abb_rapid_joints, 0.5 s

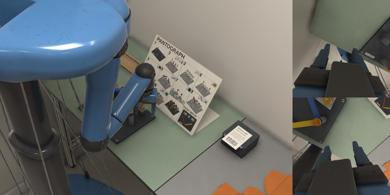R joints 7 -25 136 1 -111 -31, 275 -236 957, 2 1 -100, 41 -91 -1, 60. L joints 8 -9 121 0 -112 -8, 368 254 943, 0 0 -100, -1 -100 0, 60. Torso joints 781. Base. Camera -679 -744 2146, 62 33 -72, 47 -88 0
T_ROB_R: MoveAbsJ [7.0,-24.6,135.9,1.0,-110.5,-31.0], vmax, fine, tool0;
T_ROB_R: g_MoveTo 60.3;
T_ROB_L: MoveAbsJ [7.7,-8.6,120.9,0.1,-112.2,-8.1], vmax, fine, tool0;
T_ROB_L: g_MoveTo 59.9;
Set_torso [780.7];
Set_base [0.0,0.0,0.0];

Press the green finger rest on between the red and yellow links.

T_ROB_R: MoveAbsJ [10.3,-23.1,135.1,0.2,-112.1,-35.2], vmax, fine, tool0;
Set_base [0.1,-0.1,0.0];
